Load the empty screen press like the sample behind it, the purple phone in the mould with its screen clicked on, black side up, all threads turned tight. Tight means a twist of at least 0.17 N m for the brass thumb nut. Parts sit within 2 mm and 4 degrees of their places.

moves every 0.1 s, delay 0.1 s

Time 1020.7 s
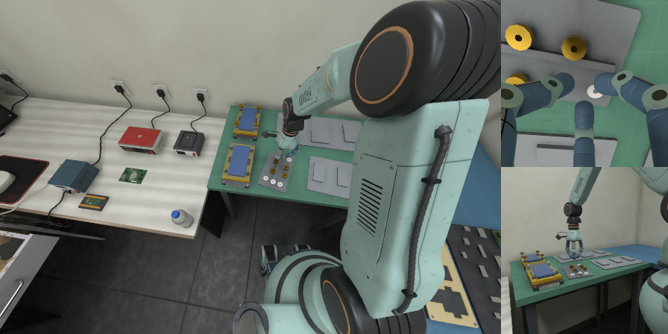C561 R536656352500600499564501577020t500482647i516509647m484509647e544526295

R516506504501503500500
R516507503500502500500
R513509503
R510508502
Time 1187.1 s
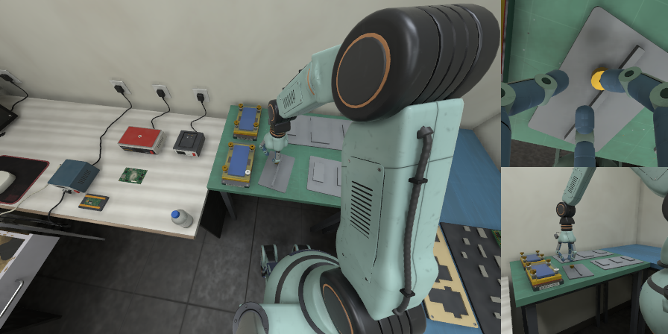C561 R526658350499600500594501465032t500476646i521512647m480512647e540528296

hold
R501501500
hold
hold
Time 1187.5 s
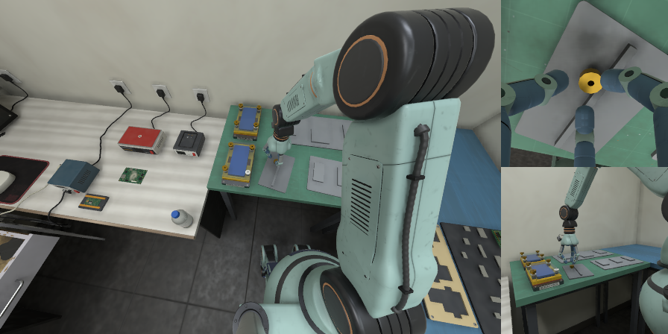C561 R527660350500600500594500465032t500476646i521512647m480512647e540529297

R500506500
R500512499
R500514499
R500512500
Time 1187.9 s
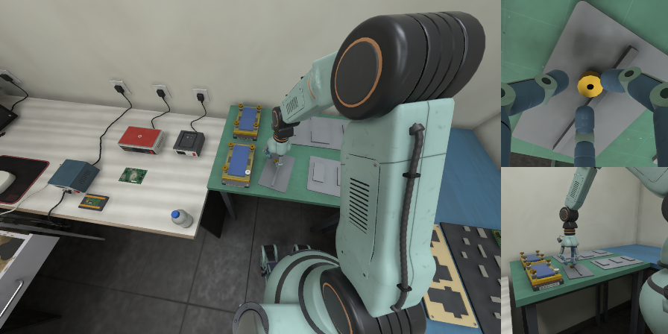C561 R527663350500600500594500465032t500476646i521512647m480512647e540531299

R500509500
R500505500
R500502500
R500501500
